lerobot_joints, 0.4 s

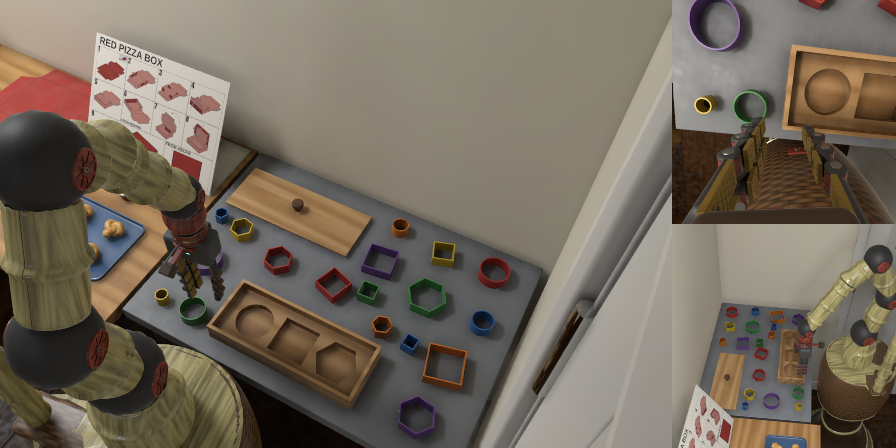R joints -9 -17 34 132 -2 32 10, 315 39 151, -1 -2 -100, 0 -100 2, 42. Torso joints 264. Base. Camera -272 -452 1253, 59 21 -78, 34 -94 0
{"j1.pos": -8.6, "j2.pos": -16.9, "j3.pos": 33.9, "j4.pos": 131.8, "j5.pos": -1.7, "j6.pos": 32.1, "j7.pos": 10.2, "grip.pos": 32, "t1.pos": 263.9, "forward.pos": 0.0, "left.pos": 0.0, "turn_left.pos": 0.0}

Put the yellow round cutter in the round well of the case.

{"j1.pos": -23.0, "j2.pos": -9.2, "j3.pos": 37.9, "j4.pos": 125.9, "j5.pos": 0.6, "j6.pos": 25.8, "j7.pos": 22.6, "grip.pos": 32, "t1.pos": 263.9, "forward.pos": 0.0, "left.pos": -0.1, "turn_left.pos": 0.0}
